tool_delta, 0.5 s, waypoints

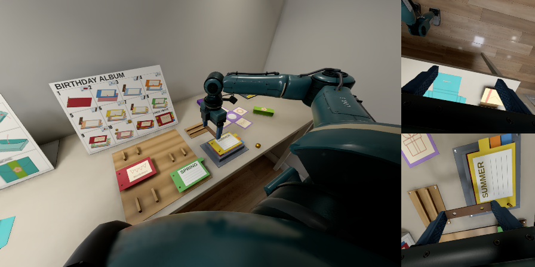R 48 397 432, 1 100 0, 55 0 -83, 85. L -553 235 -277, 0 100 0, -84 0 -54, 110. Base. Head -33 44. Camera 471, 0 69 72, 100 0 0

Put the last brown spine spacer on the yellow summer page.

R479562509499500501498 L500500500 B500500500
